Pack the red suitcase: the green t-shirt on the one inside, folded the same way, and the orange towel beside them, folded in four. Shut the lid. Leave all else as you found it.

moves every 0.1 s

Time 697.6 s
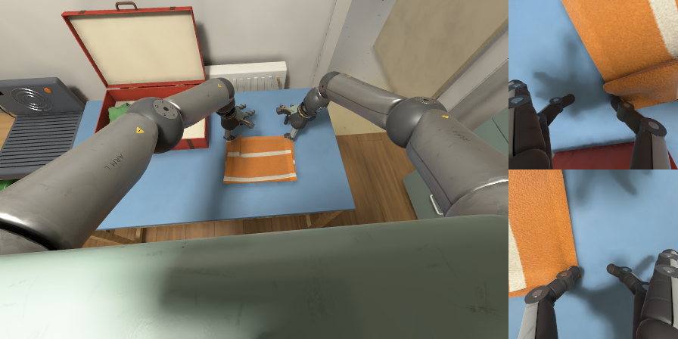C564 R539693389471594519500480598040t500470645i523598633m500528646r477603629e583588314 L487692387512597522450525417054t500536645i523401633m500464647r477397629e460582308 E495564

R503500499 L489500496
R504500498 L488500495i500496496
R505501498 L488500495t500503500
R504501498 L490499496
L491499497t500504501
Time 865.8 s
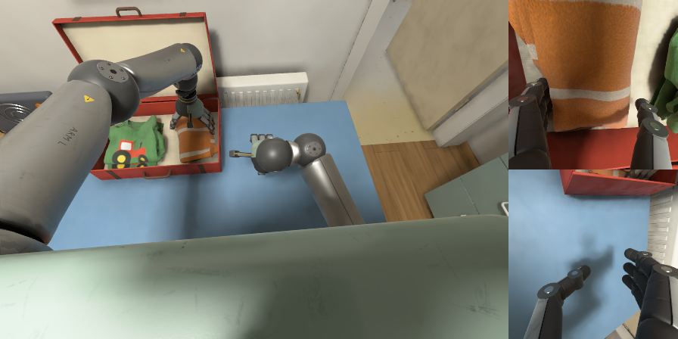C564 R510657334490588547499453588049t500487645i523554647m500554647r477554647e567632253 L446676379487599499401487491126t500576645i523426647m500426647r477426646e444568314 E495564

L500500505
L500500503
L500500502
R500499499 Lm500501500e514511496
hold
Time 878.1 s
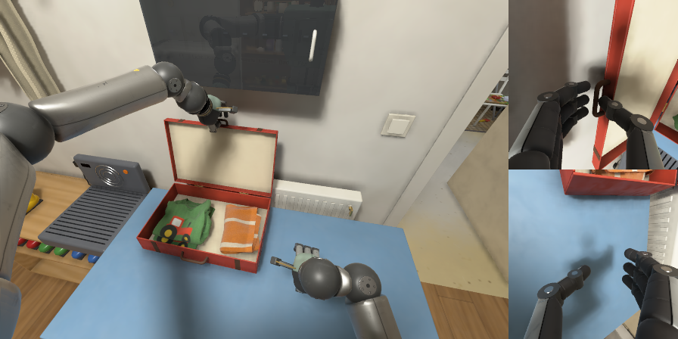C541 R539665323503588548524453585049t500487645i523554647m500554647r477554647e570641229 L472599428515565574488576436012t500517644i523487647m500487647r477487647e411548319 E512541

Li500506500m500506500r500506500
Li500506500m500506500r500506500
Li500506499m500506499r500506499
Lt500501501i500501499m500501499r500501499
Lt500498500i500501499m500501499r500502499
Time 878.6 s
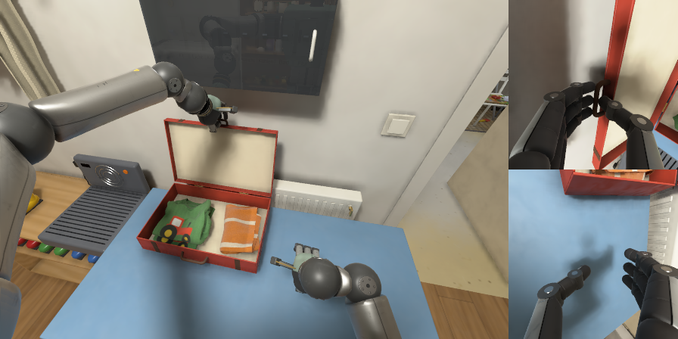C542 R539665323503588548524453585049t500487645i523554647m500554647r477554647e570641229 L472599428515565574488576436006t500517644i523494646m500493646r477493647e411548319 E512541

Lt500494498i500503498m500502498r500503498
Lt500493498i500504498m500505498r500506498
hold
Li500505499r500506498
Lt500494498
hold
L500500498t500493498i500505498
L500499496
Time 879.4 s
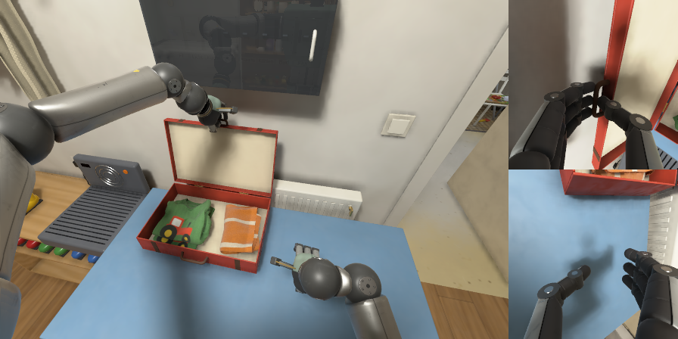C542 R539665323503588548524453585049t500487645i523554647m500554647r477554647e570641229 L472599428515565574488576436004t500515644i523494646m500493646r477493647e411548318 E512541

L499498494
L498497490501500500500
L497496485
L496496480502500500500e486498493
L496496476502500500500e484498491
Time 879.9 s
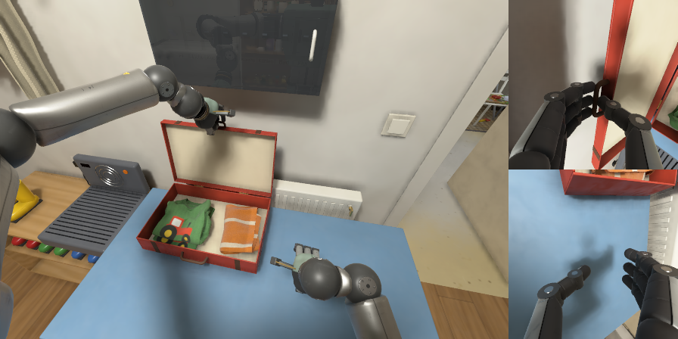C542 R539665323503588548524453585049t500487645i523554647m500554647r477554647e570641228 L471598422515564575488577437004t500515644i523494646m500493646r477493647e405548315 E512541

L495497472503500500500e480502488
L494498470503500499500e479503488
L494499469503500499500e479503486
L495501469e482502486
L495502470502500500500
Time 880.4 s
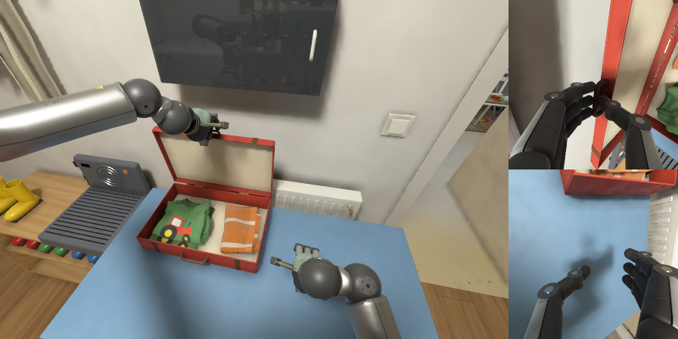C542 R539665323503588548524453585049t500487645i523554647m500554647r477554647e570641229 L467597405515559579489580442004t500515644i523495646m500494646r477494647e394548308 E512541

L495504469503500500500
L495505469503500499500
L495506470503500499500
L496507473t500492496m500503499
L497507475502500500500
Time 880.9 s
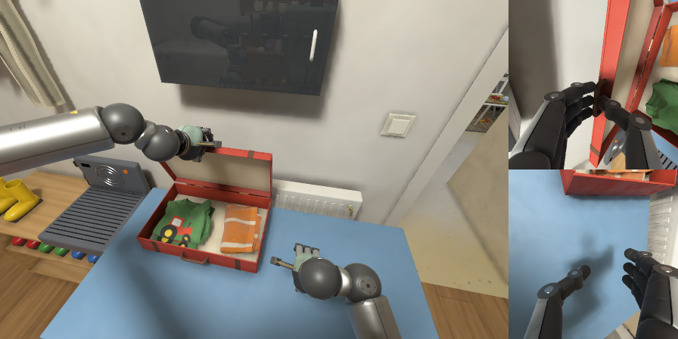C542 R539665323503588548524453585049t500487645i523554647m500554647r477554647e570641229 L464601390516555582490583446004t500515644i523495646m500494646r477494646e385552299 E512541

L497507478502500500500
L498506481502501500500
L500503489
hold
L502499499
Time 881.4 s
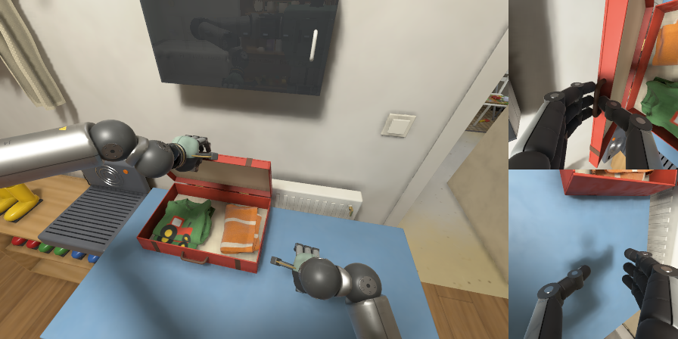C542 R539665323503588548524453585049t500487645i523554647m500554647r477554647e570641229 L463603384516553583489585448004t500515644i523495646m500494646r477494646e381554294 E512541

hold
hold
L501501494e499496500
L500503489501500499500e495499495
L499505484502500499500
L498508479502500500500
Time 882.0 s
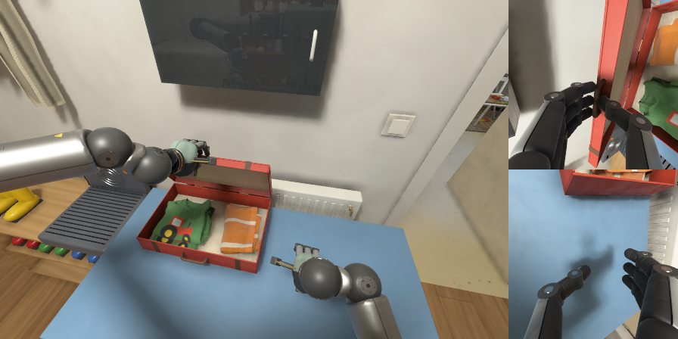C542 R539665323503588548524453585049t500487645i523554647m500554647r477554647e571641229 L463605380517552584490585449004t500515644i523495646m500494646r477494646e379554292 E512541

L497510477502500500500
L497511477503500499500
L498512478
L498513478502500500500
L498513479503500500500
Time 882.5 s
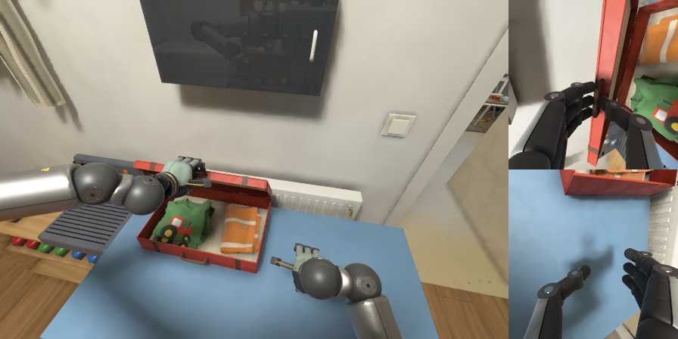C542 R539665323503588548524453585049t500487645i523554647m500554647r477554647e571641229 L460612369517548586491588453004t500515644i523495646m500494646r477494646e374558283 E512541

L498514479
L499515479502501499500t500491497i500505498m500502500r500503499
L499515480503501499500
L498515481503500499500
L498516482503500500500
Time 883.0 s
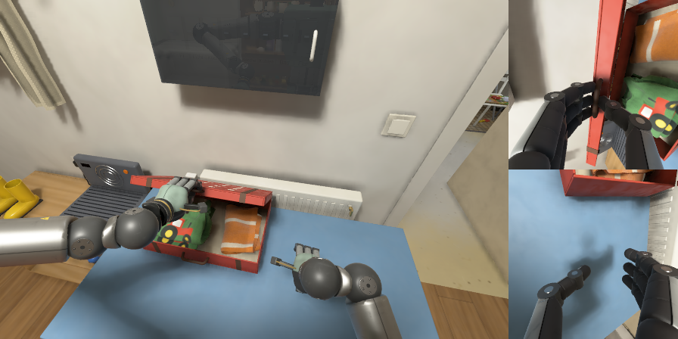C542 R539665323503588548524453585049t500487645i523554647m500554647r477554647e571641229 L459619360518545588492589456003t500515644i523495646m500494646r477494646e371564277 E512541

L498517482503500500500
L498518482503500500500
L498518483503500500500
L498518484503500500500t500490496i500506498r500504499e508517509
L498520484503500499500e509517510
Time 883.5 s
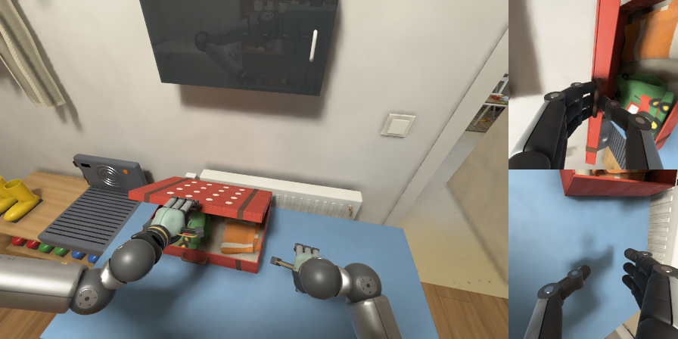C542 R539665323503588548524453585049t500487645i523554647m500554647r477554647e571641229 L457630351518541590492591460004t500516644i523495646m500494646r477494646e373573280 E512541

L499520485503500499500e509520506
L499520486503500500500e507523500
L499520486503500500500e506523497
L499521487503500500500e506522496
L499521488503500500500e505521494
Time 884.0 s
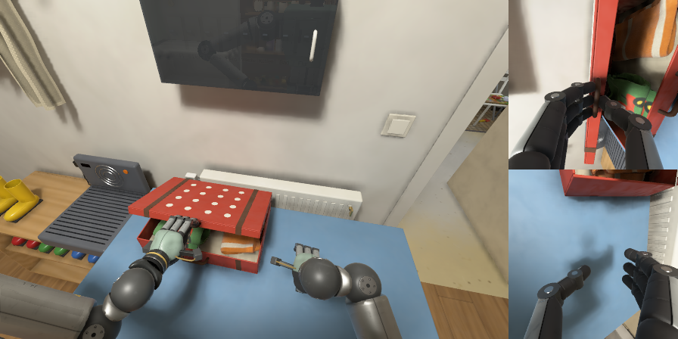C542 R539665323503588548524453585049t500487645i523554647m500554647r477554647e571641229 L456642344518536592493593465004t500516644i523495646m500494646r477495647e377584280 E512541

L499522488502500500500e505520493
L500522489502500500500e505520492
L500520491502500500500e504518491
L500518492502500500500e504517490
L500517493502500500500e503515490
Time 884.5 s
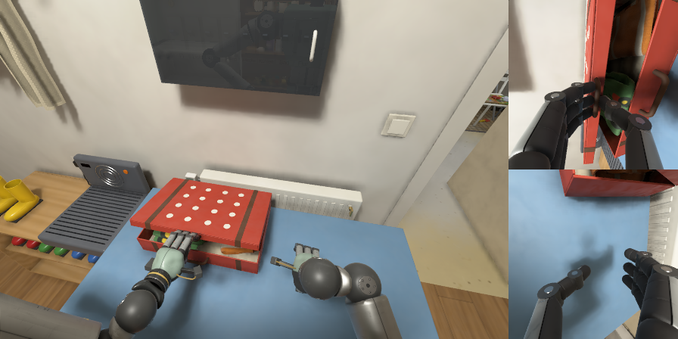C542 R539665323503588548524453585049t500487645i523554647m500554647r477554647e571641229 L455653340518532593494595468004t500516644i523495646m500495646r477495647e379594275 E512541

L500517493e503513491
L500515494501500500500e503511492
L501512495e502508494
L501507496e501505496
hold
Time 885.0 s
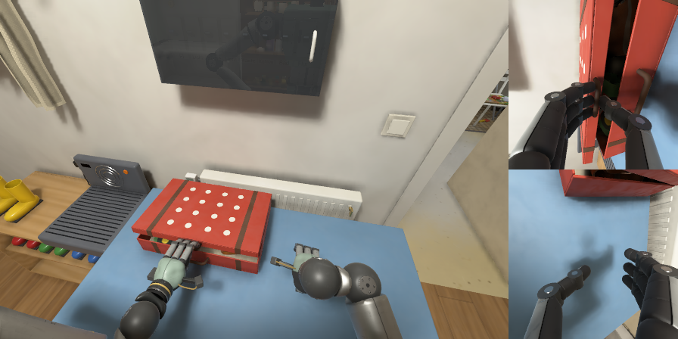C542 R539666323503588548524453585049t500487645i523554647m500554647r477554647e571641229 L454661338518530594495595470004t500516645i523495646m500495646r477495647e381599272 E512541

Lt500488495i500506497m500501500r500503499
hold
L501500498
L501503498498500501500
L501507497496500501500
L500509497495501501500e497499495
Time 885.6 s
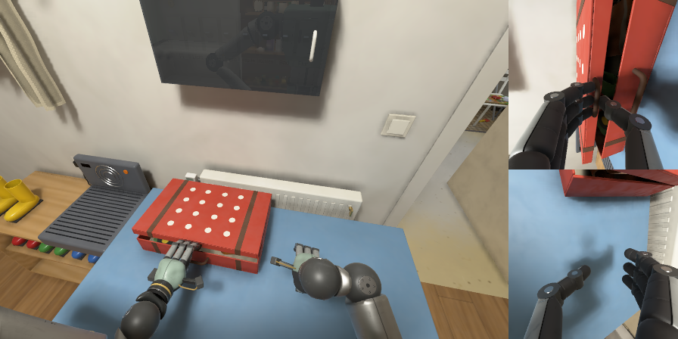C542 R539666323503588548524453585049t500487645i523554647m500554647r477554647e571641229 L454662338518532593494595468004t500516644i523494646m500494647r477494647e381599272 E512541

L500510497496501501500e497500494
L501509497496500501500e499501497
L501508498497500501500e501500500
L501507498497500501500
L501506498
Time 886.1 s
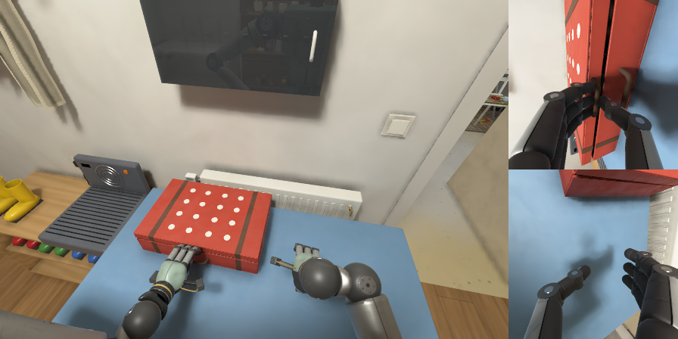C542 R539666324503588548524453585049t500487645i523554647m500554647r477554647e571641229 L454668337518539590493592461004t500516645i523494646m500494647r477494647e380600270 E512541

L501505498498500501500
L501504498
hold
hold
hold
L501503499
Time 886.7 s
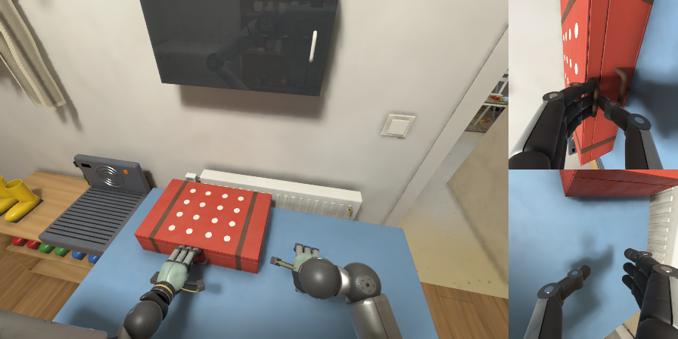C541 R539666324503588548524453585049t500487645i523554647m500554647r477554647e571641230 L454670338518540590493592460004t500515644i523493646m500493647r477493647e381600270 E512541

L501504499
L501504499
L501504499
Lt500491495i500508497m500504498r500506497
hold
L501503499t500493497i500507498m500503499r500505498
L501500499t500498500i500502500m500501500r500502500
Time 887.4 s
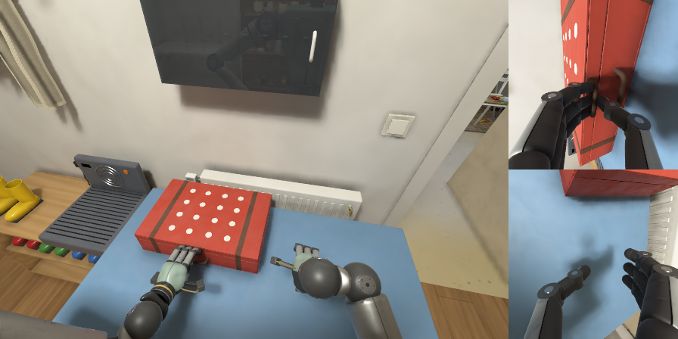C541 R539666324503588548524453585049t500487645i523554647m500554647r477554647e571641230 L454670338518540590493592461004t500514644i523491646m500492647r477492647e381600271 E512541

L501497499t500501500i500500501m500499500r500500501
L501496499t500501500i500499500r500499500
Lm500499500
Lt500500499i500499499m500498500r500498499
Lt500502500i500497500m500496500r500496500
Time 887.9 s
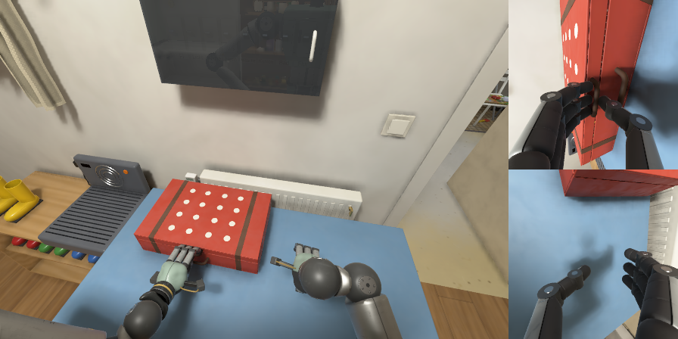C541 R539666324503588548524453585049t500487645i523554647m500554647r477554647e571641229 L454669337517541590492591460008t500517644i523490646m500491647r477491647e380600270 E512541

Lt500507500i500491500m500492500r500492500
Lt500510500i500490500m500489499r500489499
Lr500492499
Lt500503500
Lt500499500m500498500
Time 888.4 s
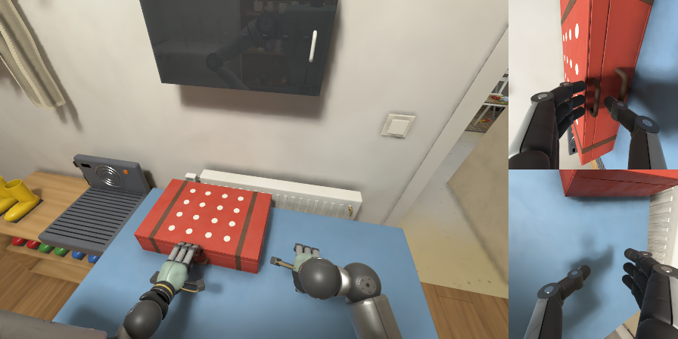C541 R539666324503588548524453585049t500487645i523554647m500554647r477554647e571641230 L454669337517541590492591460028t500526644i523481646m500480646r477480647e380600270 E512541

L500498496
L499496493t500497500
L498495490
L499495490499500500500
L499495491
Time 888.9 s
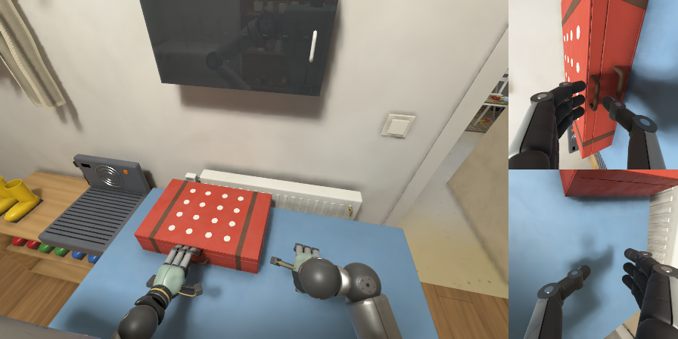C541 R539666324503588548524453585049t500487645i523554647m500554647r477554647e571641230 L454667334518542589492591459025t500522644i523480646m500480646r477480647e379599269 E512541

L499496492
hold
L501499497
hold
hold
hold
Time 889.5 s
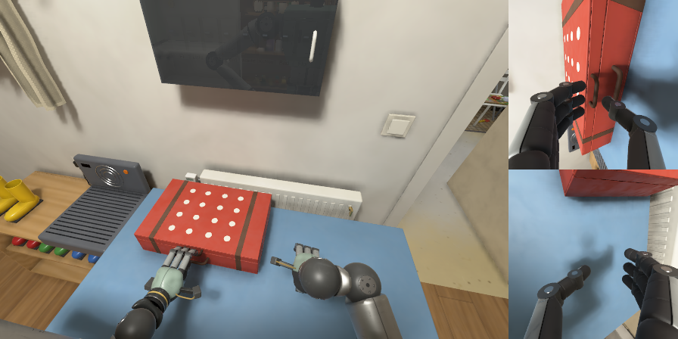C541 R539666324503588548524453585049t500487645i523554647m500554647r477554647e571641230 L453667332517542589492591459025t500522644i523480646m500480646r477480647e379598268 E512541

Re504501497
Re511500495
Re515499495
Re517498495
Re516498495 L500499499
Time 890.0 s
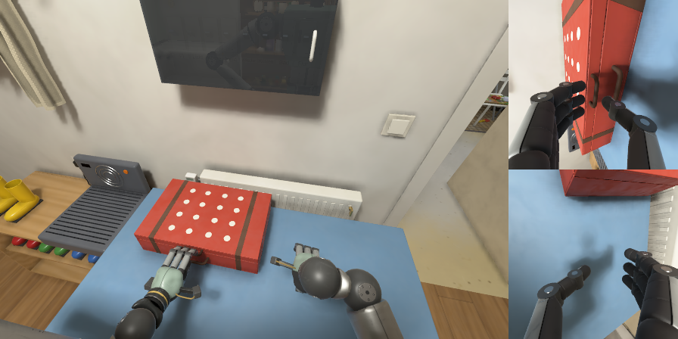C541 R539665324503588547524453585049t500487645i523554647m500554647r477554647e576641227 L453666332517542589492591459025t500522644i523480646m500480646r477480647e379598268 E512541

Re515498496
Re515497497
Re514497498
R502498499t500476501i500482500m500482500r500483500 L501498499t500503500i500496500m500496500r500496500
R504497498t500471501i500486500m500486500r500486500e504500496 L500496497t500507500i500493500m500493500r500493500
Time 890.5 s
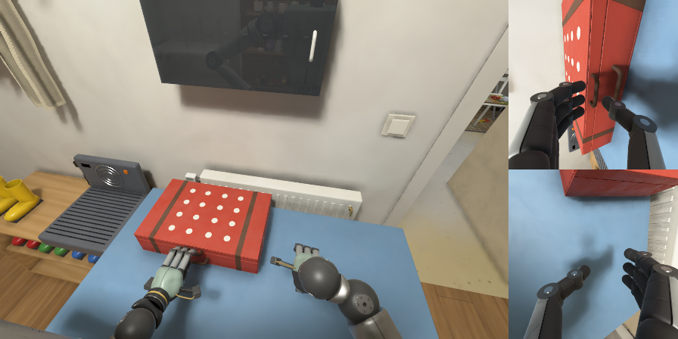C541 R539665324503588547524453585050t500483645i523551647m500551647r477551647e582640226 L453666332517542589492591459026t500523644i523479646m500479646r477479647e378598268 E512541

R506495497t500472500i500492500m500493500r500493500 L498495495t500510500i500490500m500490500r500490500
R507493496t500479499i500504500m500504500r500504500 L497494494499500501500t500512500i500489500m500489500r500489500
R507491496t500484499i500509500m500509500r500509500 L497492494t500512500i500488500m500488500r500488500
R508490496t500485499i500511499m500511499r500511499 L496490494t500513500i500488500m500488500r500488500
R510490495501500500500t500486499i500511499m500511499r500511499 L495490494t500513500i500488500m500488500r500488500
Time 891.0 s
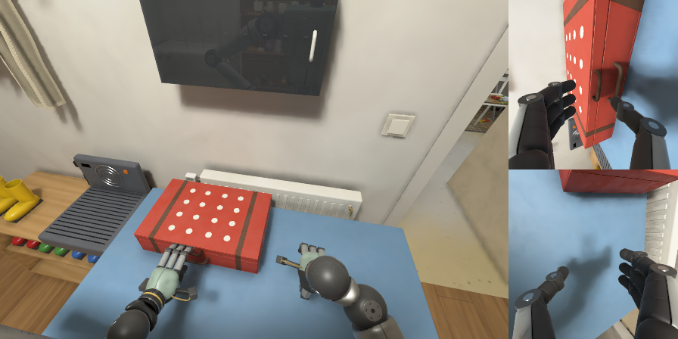C541 R543662322503588548524453585081t500451645i523549647m500549647r477549647e579641221 L451663329517543589492590458056t500537645i523464647m500463647r477464647e376595267 E512541

R511489494t500490500i500509500m500509500r500509500 L494489494t500513500i500488500m500488500r500488500
R512488493m500505500 L494488494499500500500t500513500i500488500m500488500r500488500
R512486493t500497500 L492488494t500510500i500490500m500491500r500491500
R513485494501501500500 L490488495499500500500i500494500m500494500r500494500
R514485494 L487487496
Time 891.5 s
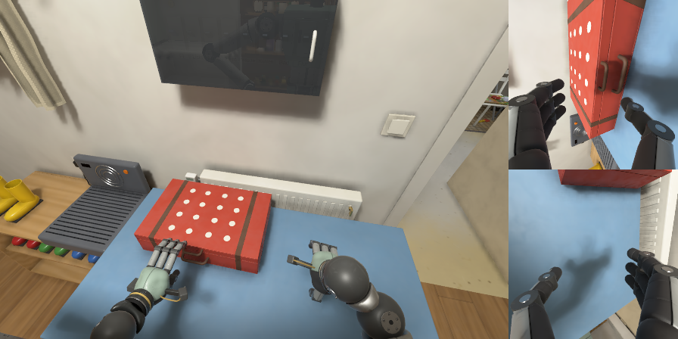C541 R548656320503587548524452585098t500441645i523558647m500557647r477558647e571642216 L447658327517544588492590457086t500552645i523449647m500449647r477449647e372588265 E512541

R515485493 L484486497499500500500
R515484493501500499500 L481486498
R515485493 L479487500499500501500
R514486493 L480487500
R513487493 L481488501
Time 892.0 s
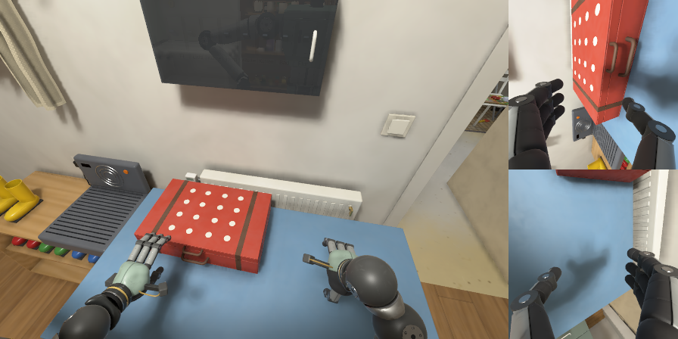C541 R557647316504587549524451584099t500441645i523558647m500558647r477558647e561642212 L437651326517546587491589455089t500554645i523447647m500447647r477447647e366573262 E512541

R512487494501500500500 L482489501499500500500
R510489495 L485491500
L493494499
hold
hold
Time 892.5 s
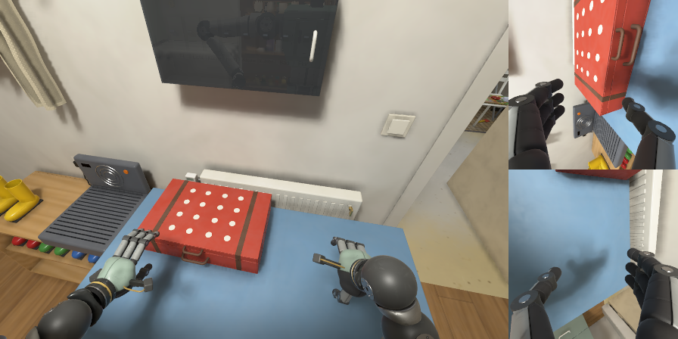C541 R560643315504586550524451584099t500441645i523558647m500558647r477558647e555642212 L430647327517547587491588454089t500554645i523447647m500447647r477447647e365563259 E512541

R501499499
hold
hold
hold
hold
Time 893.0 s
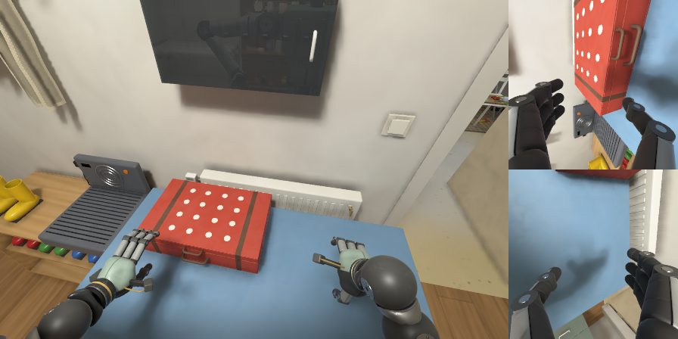C541 R560643315504586550524450584099t500441645i523558647m500558647r477558647e555642212 L430647327517547587491588454089t500554645i523447647m500447647r477447647e365563259 E512541

hold
hold
hold
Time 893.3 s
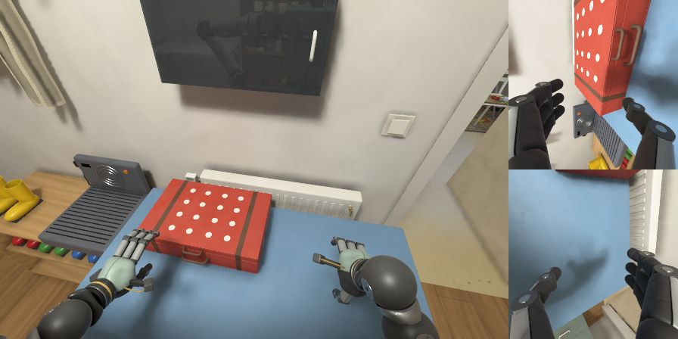C541 R560643315504586550524451584099t500441645i523558647m500558647r477558647e555642212 L430647327517547587491588454089t500554645i523447647m500447647r477447647e365563259 E512541

hold
hold
hold
hold
hold
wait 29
done
